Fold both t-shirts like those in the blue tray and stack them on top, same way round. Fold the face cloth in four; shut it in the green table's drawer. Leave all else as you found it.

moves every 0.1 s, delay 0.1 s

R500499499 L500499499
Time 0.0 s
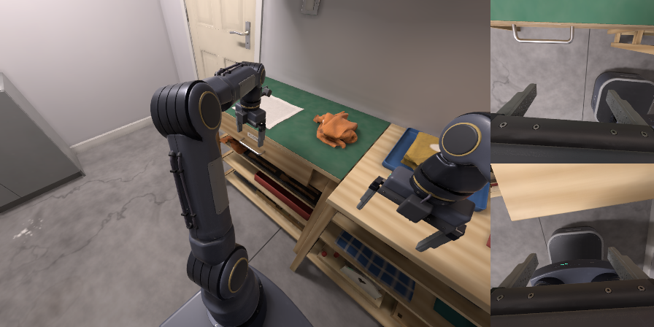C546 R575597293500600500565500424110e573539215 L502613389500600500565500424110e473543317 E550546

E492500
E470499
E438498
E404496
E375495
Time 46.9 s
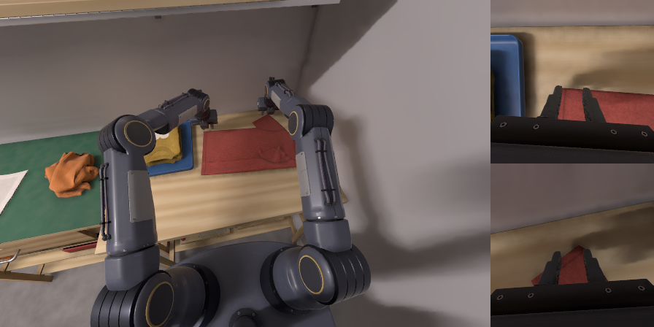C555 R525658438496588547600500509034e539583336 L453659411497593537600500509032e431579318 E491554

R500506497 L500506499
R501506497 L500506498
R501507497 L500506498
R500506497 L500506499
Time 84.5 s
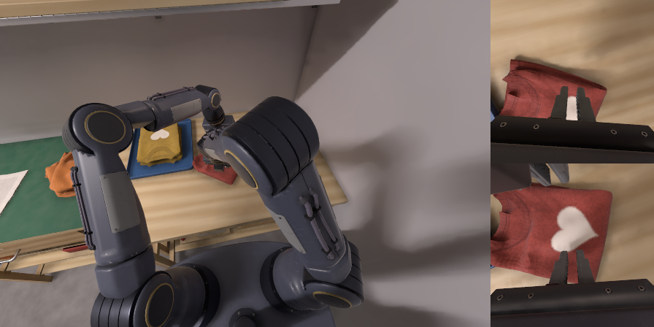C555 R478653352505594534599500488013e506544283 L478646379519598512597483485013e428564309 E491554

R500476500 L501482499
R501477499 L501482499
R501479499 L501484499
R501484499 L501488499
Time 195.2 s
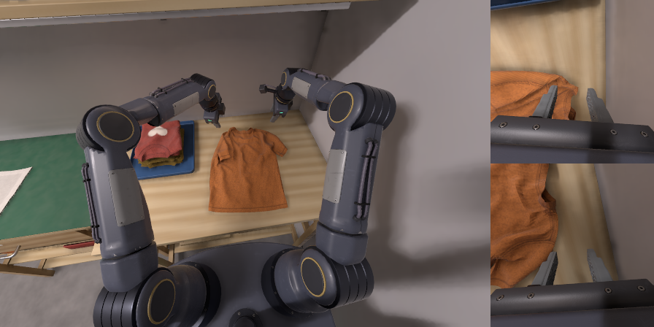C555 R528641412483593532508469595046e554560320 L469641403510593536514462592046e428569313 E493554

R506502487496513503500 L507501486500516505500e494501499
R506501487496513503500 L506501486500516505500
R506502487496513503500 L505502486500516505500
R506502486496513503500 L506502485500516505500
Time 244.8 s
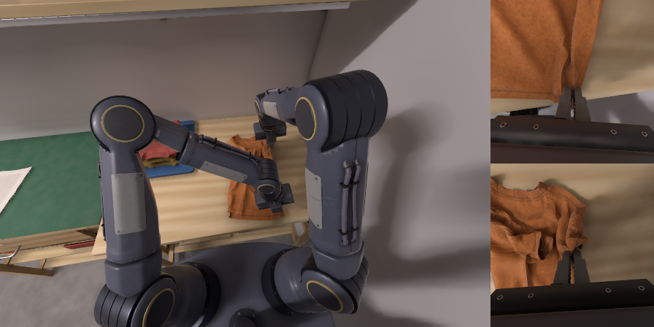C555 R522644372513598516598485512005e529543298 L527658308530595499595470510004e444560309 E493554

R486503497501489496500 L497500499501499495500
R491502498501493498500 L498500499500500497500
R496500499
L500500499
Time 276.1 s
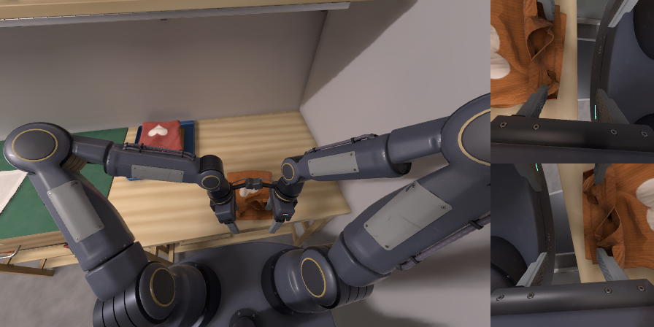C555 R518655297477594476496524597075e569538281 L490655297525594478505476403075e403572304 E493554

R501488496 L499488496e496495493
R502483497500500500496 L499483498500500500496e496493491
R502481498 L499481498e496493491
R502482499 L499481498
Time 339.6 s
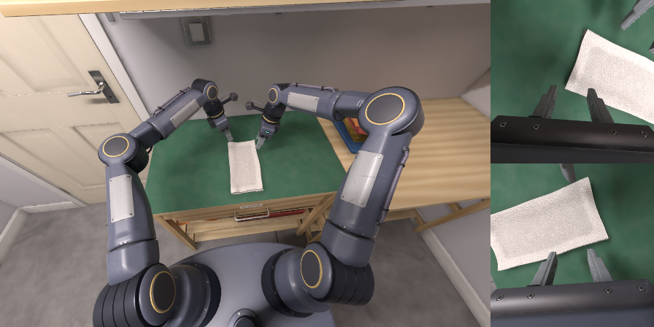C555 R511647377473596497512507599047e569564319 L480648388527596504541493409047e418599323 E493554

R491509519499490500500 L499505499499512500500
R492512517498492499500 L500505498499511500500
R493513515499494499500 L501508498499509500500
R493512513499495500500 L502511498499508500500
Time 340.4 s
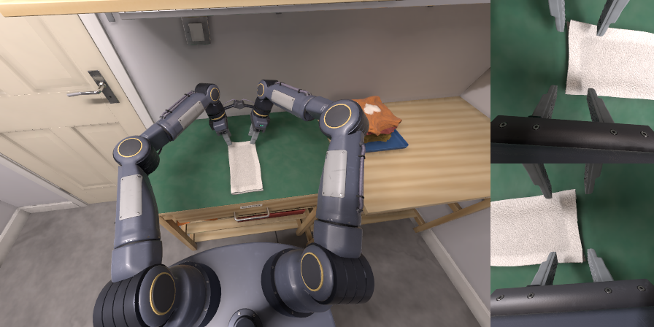C555 R504655390475596487489511599047e558580332 L480655388527596493512490401047e423603325 E493554

L499500499500500500500
hold
L500499499
R500500499
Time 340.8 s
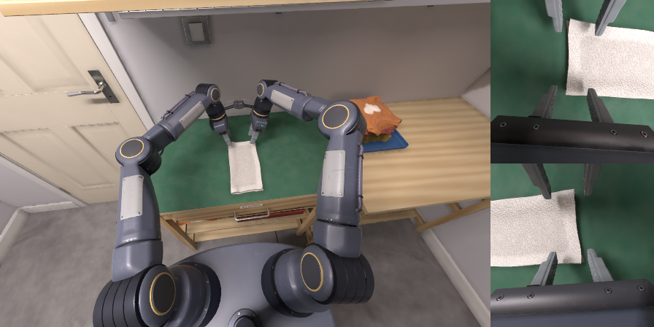C555 R504655391475596487489511599047e557580332 L480656388527596493511489401047e423605325 E493554

R499501499 L500501498
R499503499 L501502498
R499505499500500501500 L501505498
R500506498 L502506498500500499500
R500507498500500501500 L501507497
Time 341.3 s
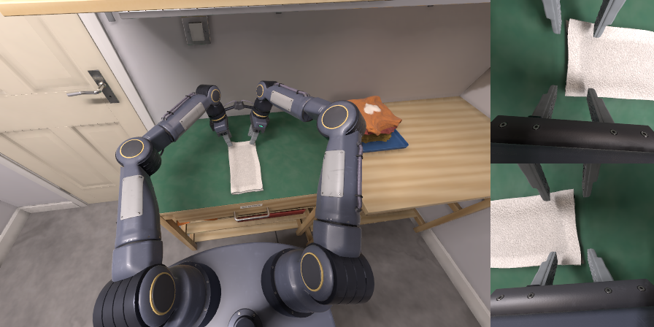C555 R504657391475596487489511599047e557581333 L481657388527596493511489401047e423605325 E493554

R499507498 L501507497501500499500
R499507498500500501500 L501507497501500499500
R499507498 L502507498
R499507498500500501500 L502508497500500499500
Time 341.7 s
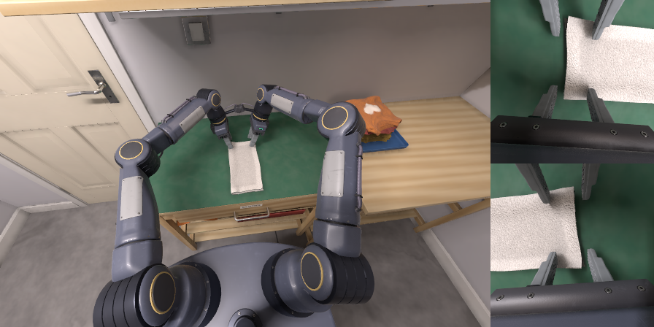C555 R504660390474596487488511599047e558582333 L481660387528596493511490401047e422607325 E493554

R499507499500500501500 L501508497500500499500
R499505499 L500506498
R499504499501500501500 L501503498500500499500
R499503498 L501503498
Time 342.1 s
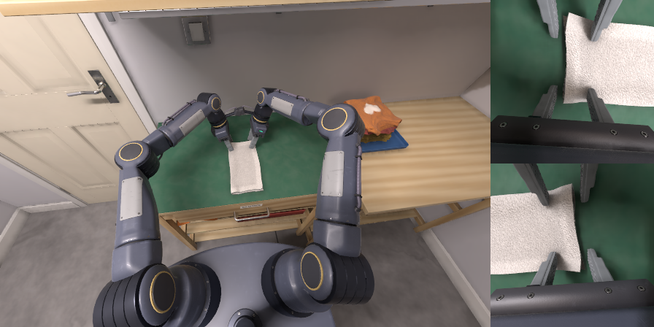C555 R503663390473595486488511599047e558584334 L482663387529595494511490401046e421608325 E493554

hold
hold
hold
R499503498499500500495 L501503498499500500495
L501503497
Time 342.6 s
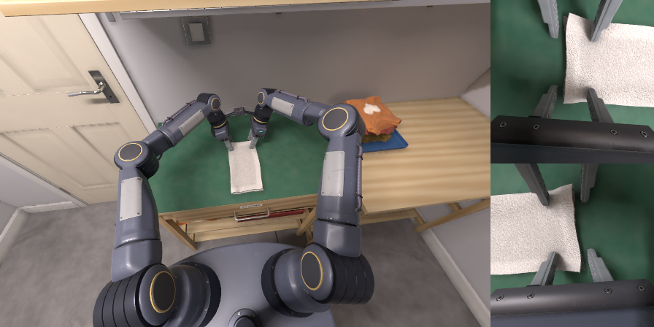C555 R503663390472595487488510599047e559583334 L482663387530595494511490401047e420609325 E493554

R499503496500500500491 L501503496499500500491
R499503495 L501502495
R500503496500500500494 L501502495499500500495
R500503495 L501502494
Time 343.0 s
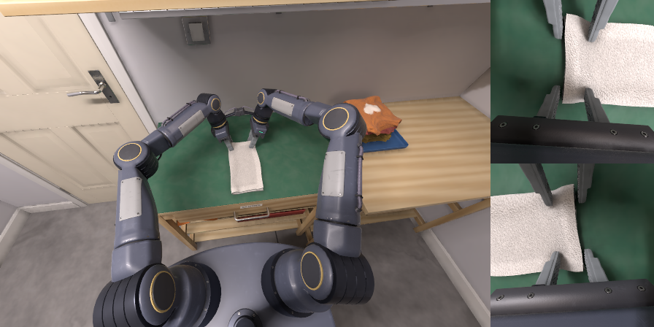C555 R503663389472595487488510599034e559583334 L482663386530595494512490401034e420608325 E493554

R500503496500501500496 L501502495500501500495
R500503496 L501502495
R500503496500500500495 L501502496500500500497
R500503495 L501502495
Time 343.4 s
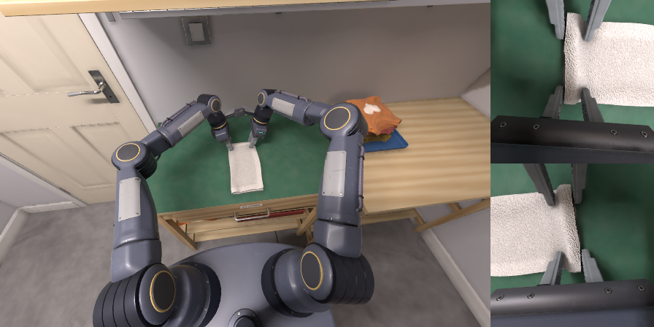C555 R503663389472595486489511599026e559582333 L482663385530595494511490401025e419608325 E493554

R500503497501500500495 L501502496500500500496
R500503496 L501502495
R500504497501500500495 L501503496499500500496
R500504496500500500500 L501503495
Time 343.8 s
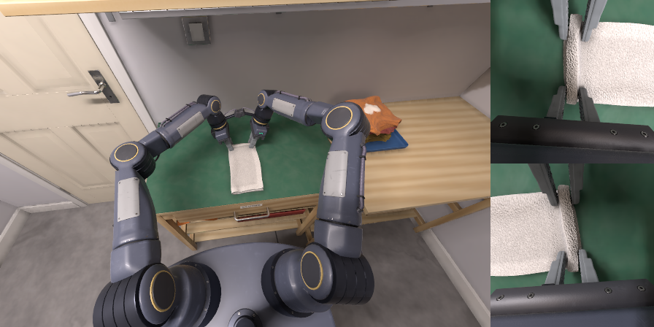C555 R503663387472595487488510599018e560582333 L482663384530595494511490401017e418608324 E493554

R500504496500500500495 L501503496500500500495
L501503495
R500504496500500500493 L501503495500500500493
R501504495500500500493 L501503495499500500493
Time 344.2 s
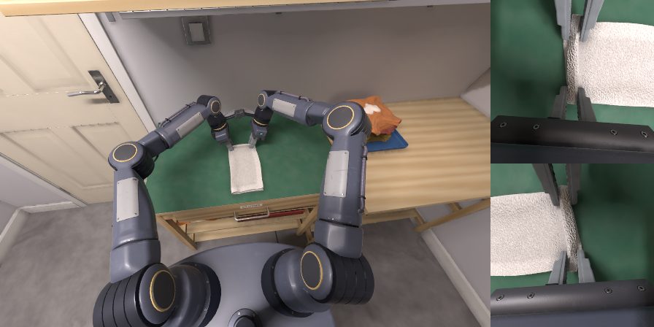C555 R504663387472595487488510599012e561581332 L482663383530595494512490401012e417608324 E493554

R501504496500500500494 L500503496499500500494
R501504497500500500494 L500503496499500500494
R500504498500500500495 L500503496500500500494
R500504498500500500495
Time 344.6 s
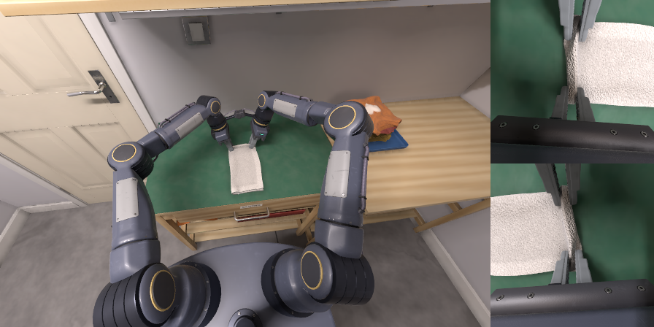C555 R504663386472595487488510599009e561580332 L482663383530595494512490401011e417608324 E493554

L500503497
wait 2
R501502498 L500501497
R501500497501501500500 L500499496
R501497496 L501496495501500501500e498500499
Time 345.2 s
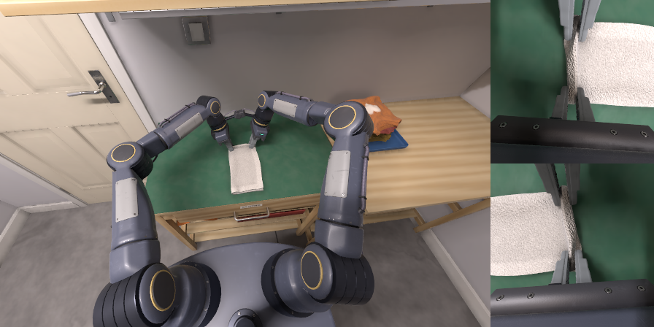C555 R504662386472595487488510599009e561580332 L482663382530595494512490401011e417608324 E493554

R501494495502500500500 L500493495e496500498
R501491495 L500490495502500500500
R501489494503500500500 L501488494503500500500
R501488493503500500500 L501487493504500501500
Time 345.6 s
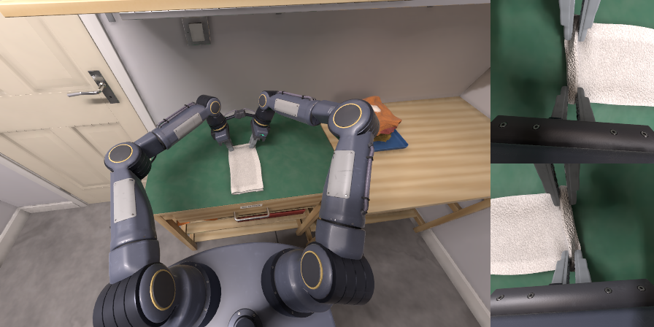C555 R504661384471595489488508599008e563578330 L483661381530595496512492401011e415608323 E493554

R501485492504500500500 L500485492504500501500
R501485490505500501500 L500484490505500500500
R501484488506500501500 L501485488506501500500
R502485487506500500500e511485486 L501485487506501501500
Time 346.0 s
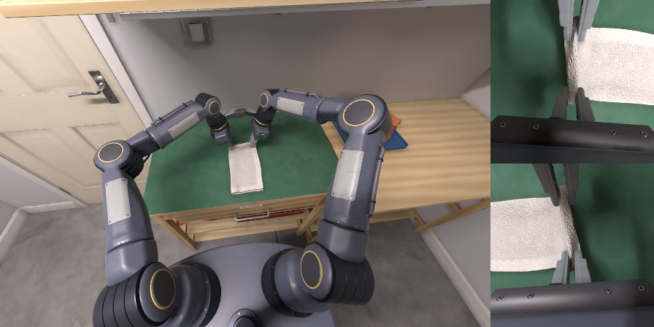C555 R504656382471595494488502599008e566571326 L483655378529596501512498401011e411603321 E493554

R502485487506500500500e510485485 L501485487506500501500
R502487486506500501500 L502486485505500501500
R502487485505500501500 L502487485505500500500
R502487485505500501500 L501487485505500500500
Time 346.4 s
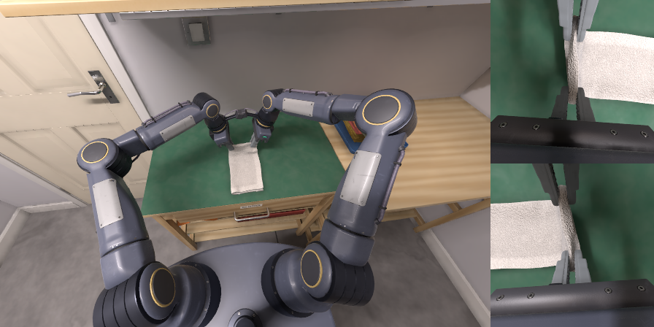C555 R505650376470595503488494599008e570564319 L484649373528596509511506401012e407598318 E493554

R501486484505500500500 L501487484505500501500
R502487483505500500500 L502487483505500501500e492492493
R502488483505500500500 L502488483505500501500
R502490483505500501500 L501490483505500500500
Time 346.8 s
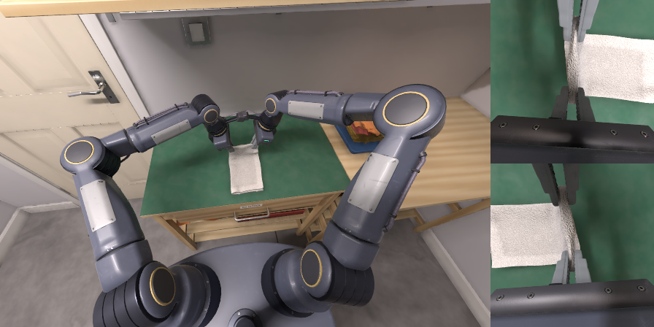C555 R505644370469595509489487598008e572557312 L484644367527595516511514402012e403593314 E493554

R502492483505500501500 L502491483504500500500
R502495483505500501500 L502495482505500500500
R502498483505500500500 L502498482505500501500
R502502483506500500500 L501502482506500501500
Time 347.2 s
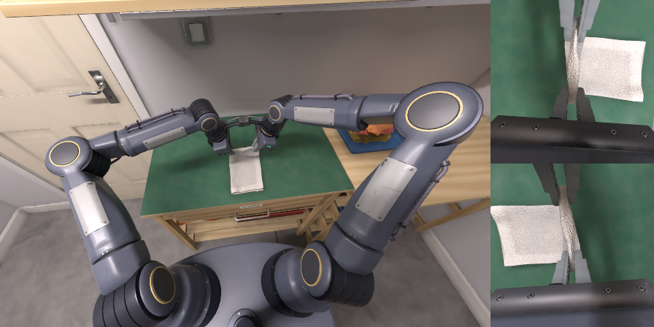C555 R506641364468593516489479597008e574551304 L485641360527594523511520403012e400589311 E493554

R502504482506500501500 L502504483506500501500e493497494
R502507482506500501500 L502508482506500501500
R503509483506500501500 L502509483506500501500
R502510483507500500500 L501510483506500501500
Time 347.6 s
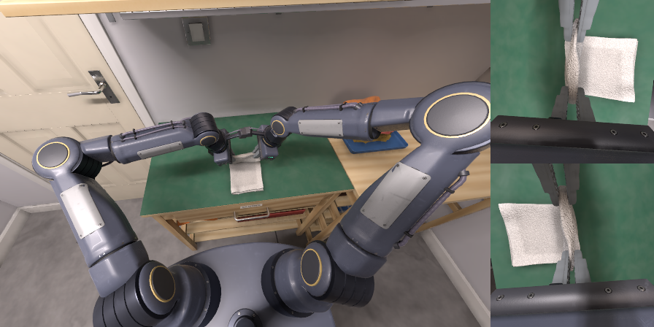C555 R507643357467592524489472595007e575547298 L486643353526592530511528405012e397587308 E493554

R502509485506500500500 L501509484506500500500
R501505490 L501505490
L500502495
R500500500501500500500
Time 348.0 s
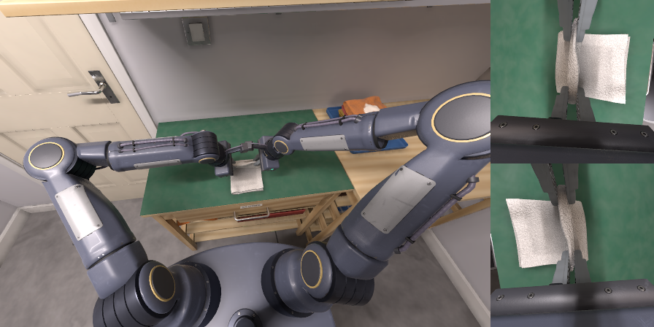C555 R508647351467589530489465593007e573545294 L487646347525589537511536407012e396585307 E493554

R500499500
L500499499
hold
hold
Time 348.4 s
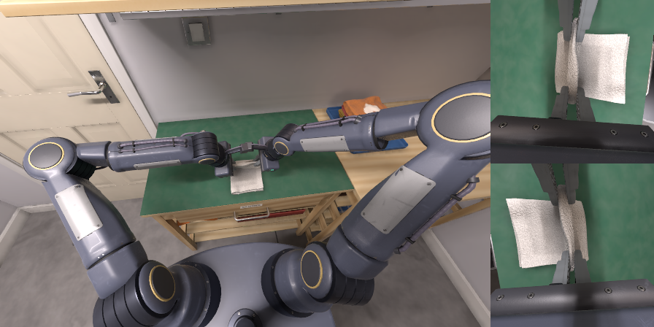C555 R508647351467589531489464593007e573544294 L487647347525589537511535407012e396585307 E493554

hold
hold
R501499499
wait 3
R501504494502500500500 L500504494502500501500
R502509489504500500500 L501509488504500501500
R502512486505500500500 L501512485505500501500e500503502
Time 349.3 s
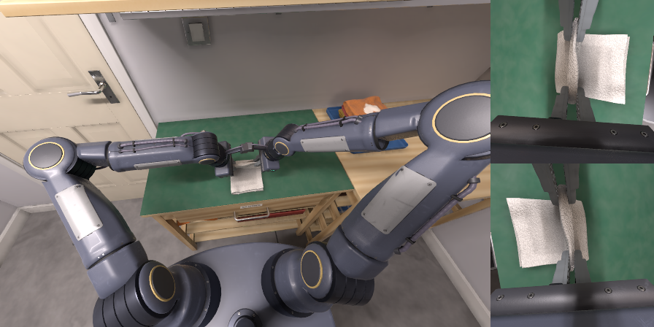C555 R508647351467589531489463592007e573544293 L487647347525589538511536407012e396585307 E493554

R501512487505500501500 L501513486505500501500
R501513488504500501500 L501513487504500501500
R501513487503500500500 L501512488504500500500
R500513485501500500500 L501510489503500500500
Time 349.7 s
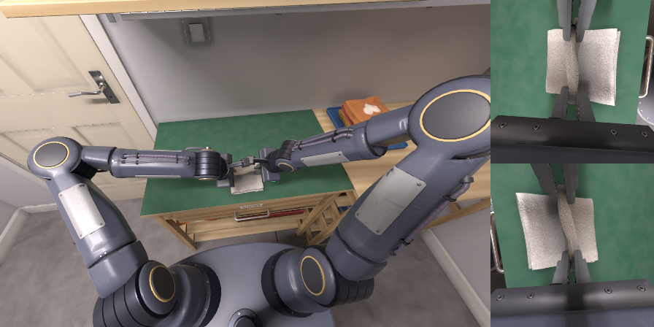C555 R508653346466586537490458590007e567541292 L487653341524587544510542410012e397586308 E493554

R501509489502500500500e453490491 L500509490502500500500
R503506495504501500500e460494493 L501507492502500501500
R503504497e469497496 L501507494
R503504497e479499499 L501505495501500500500
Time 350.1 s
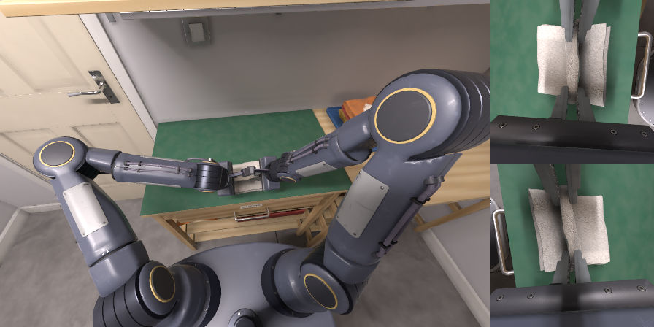C555 R509657341465585539490455589007e550537289 L488657338524585547510546412012e398587309 E493554

R501504497501500500500e484500500 L500504496501500500500
Re491501501 L500502497
hold
hold
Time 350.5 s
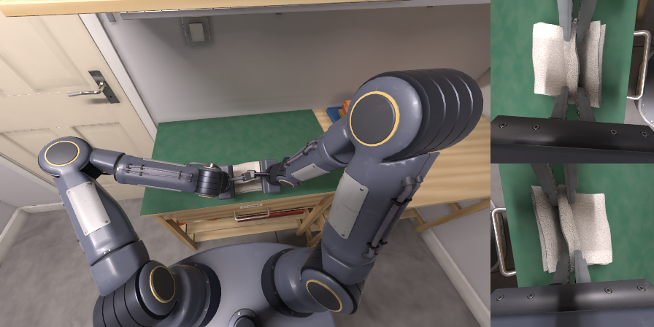C555 R509658341465584541490453588007e543537289 L488658336524585548510547412012e399588310 E493554

R501500499
R501500499500500500505 L500499499500500500504
R501499498499500499500 L500499498499500500500
R501499497497500499512 L500498498497500500510
R500499495495500500500 L500497497496500500506
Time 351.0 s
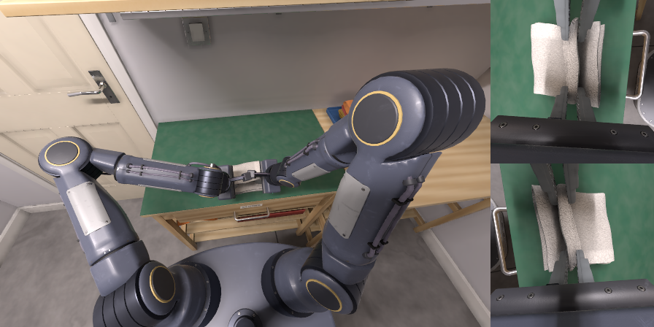C555 R509658340466585540490455588018e544537289 L488659336524585547510546412021e399588310 E493554

R500498496494500500512 L501497496494500499509
R500497496494500499500 L501498496493500499500
R501496497495500499512 L501498496493500499523
R501496497495500499500 L501497496494500499500
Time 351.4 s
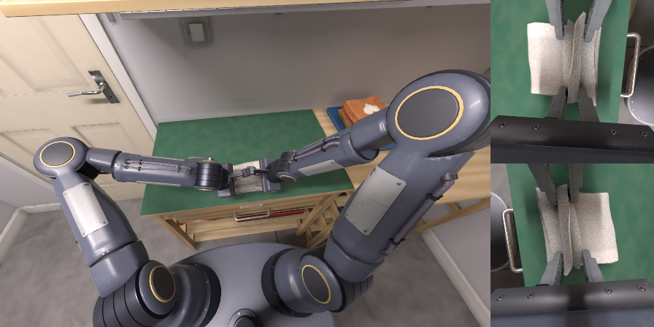C555 R509658339467588533489462592038e559539292 L488658335525589539511538408019e398587309 E493554

R500496497494500499507 L500497495494500499529
R499497496494500500500 L500497496495500500500
R499498496496500500500 L500498497496500500500
R500499497498500500500 L501498498
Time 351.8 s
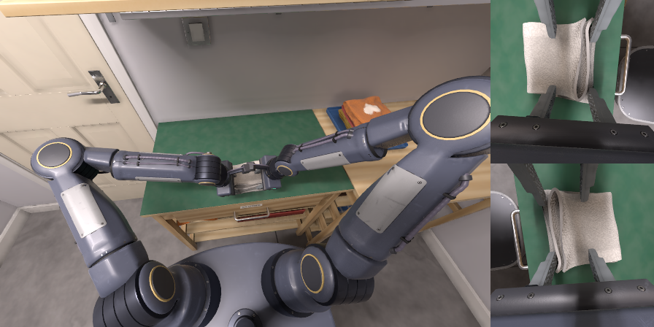C555 R509657338468591526489470595050e569543294 L488657334525591532511530405050e397587308 E493554

hold
hold
hold
R500499498499499500500 L500500498499500500500
R500499497497499500503 L499500498497500500500
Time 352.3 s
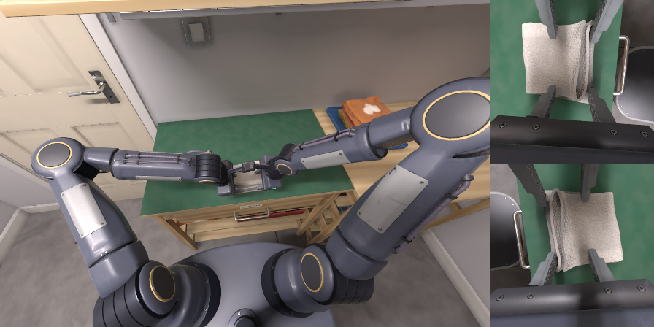C555 R510657337468591525489471595050e570543294 L488656333526592531511529405050e397587308 E493554

R501499496495500500500 L500500497496500499500
R501499495494500499504 L500500496495500499503
R502498494492500499500e511508505 L500501494493500499500
R502497492490500499500e512509506 L499501493491500499505
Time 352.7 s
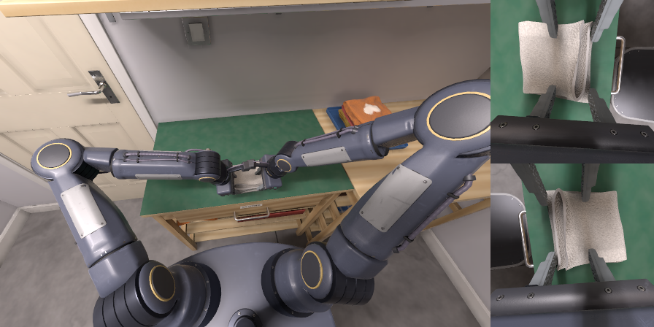C555 R510656336468593519489477597054e573545295 L488657333526593526511524404050e396588308 E493554

R503497491489500499500 L500501493491500499500
R503497491489500499500 L500500492491500499500
R503497491489500499500 L501500492491500499500
R503496491490500498500 L501500492490500499500
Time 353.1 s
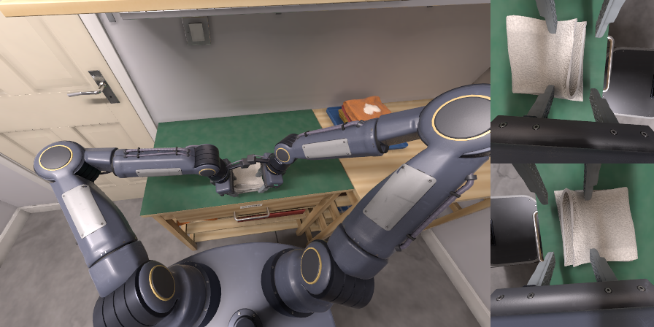C555 R511655333469595505488491599054e577548297 L488657330528595514511512401055e395590309 E493554

R504495490491500498500 L501500491490500499500e498511503
R507494489492500499500 L501499489491500499500
R513489487495500500500 L501500485493500499500
R518485487498500500497 L502501481495500499500
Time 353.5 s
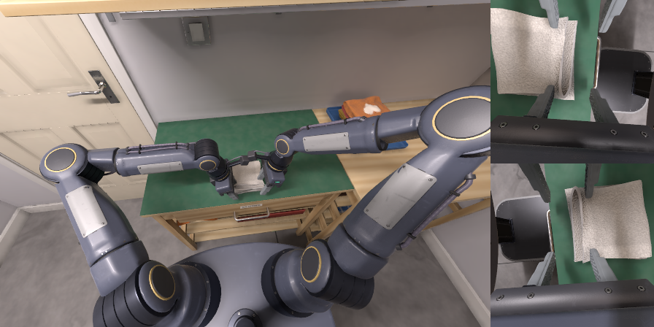C555 R513654329472596492488505599054e579549297 L488657326529596501512498401055e395593309 E493554

R522484489 L502497481
R523484494500500500493 L502491485499500500500
R524485498 L502484492
R524485500500500500497 L501479498e501493498
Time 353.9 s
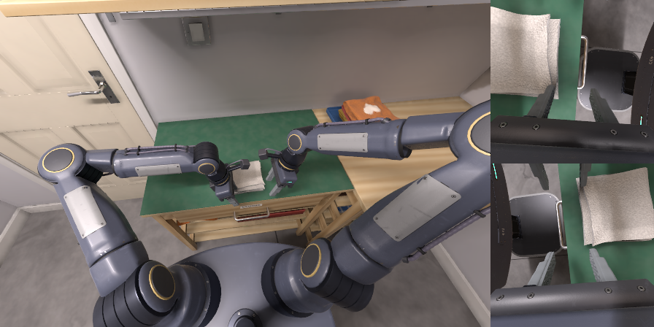C555 R521647326471595491489506599047e582545286 L489656320530595497512493401055e395592309 E493554

R524486502 L501477505
R523487503499500500497 L501480510
R522488504 L501483514
R518490504 L501487514
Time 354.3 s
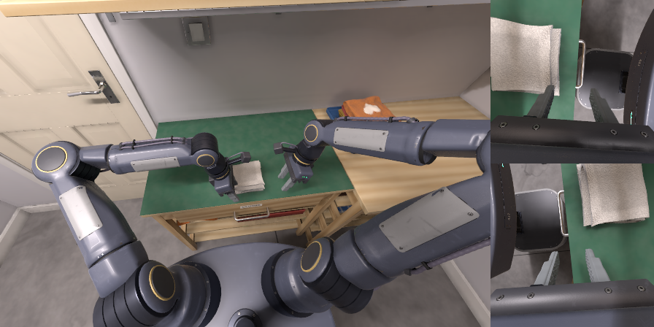C555 R531642327471595490489507599041e582542277 L490648321530595497512493401055e395589308 E493554

R513493504 L501490512
R509495502 L501494509
L500497505
hold
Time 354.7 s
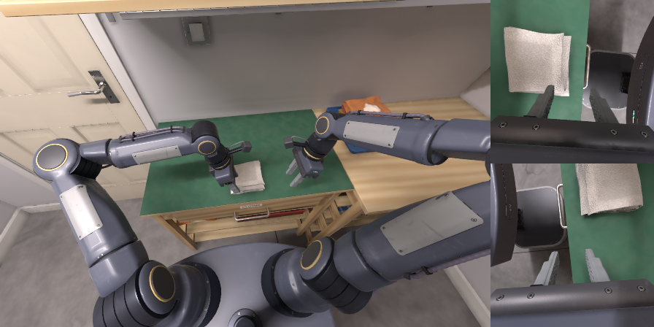C555 R537639328471595490489507599041e581541274 L490643327530595497512493401055e397588309 E493554

L500499499
hold
hold
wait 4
L501500504500500501500
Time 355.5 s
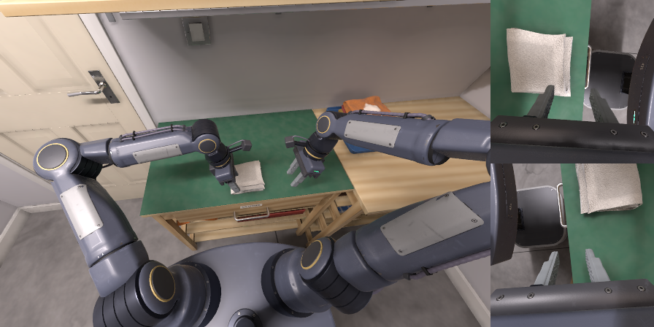C555 R537638328471595490489507599041e581541274 L490643327530595497512493401055e397588309 E493554

L502500510500500502500
L504500517499501503500e513504511
L504501523499501504497e517505513
L505502526499500505500e520504514
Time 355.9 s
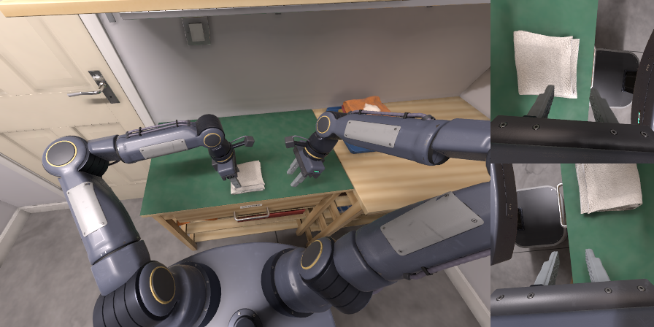C555 R537639328471595490489507599041e581541274 L491643333527596495511492401055e400588311 E493554

L506502525499500505500
L506502523499500505500
L505503523499500505500
L505505523499499505500
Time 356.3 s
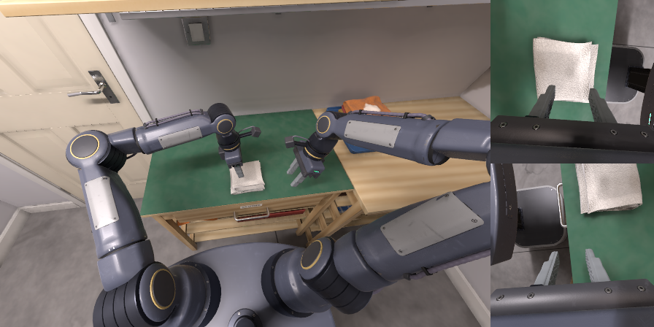C555 R537639328471595490489507599041e581541274 L494645343520598493511491401052e408589316 E493554

L505508522499498505500
L506512520499497506500
L505515520499496506500e523509511
L504513515499497505500e518510509
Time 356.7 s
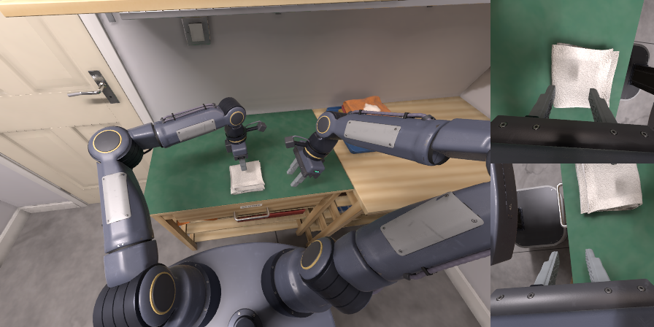C555 R537639328471595490489507599041e581541274 L496649352512599491515490402052e418590321 E493554

L502510510500498503500
L501505505
hold
L500499499
